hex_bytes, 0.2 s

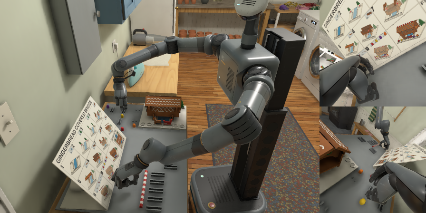R -212 759 1120, 1 100 -1, 12 -1 -99, 24, tips 17 27 123, 25 67 125, 6 67 124, -13 40 67. L -151 821 622, -8 99 -11, 98 10 19, 12, tips 17 -27 108, 26 -66 109, 6 -44 75, -13 -40 67. Base. Camera 1638, 0 56 83, 100 1 0

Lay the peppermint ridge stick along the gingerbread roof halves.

800800800800800800C168008008008008008008008008008008008007E79DD7F96749FC7F5E06800800800800800800800800800800800800800800800
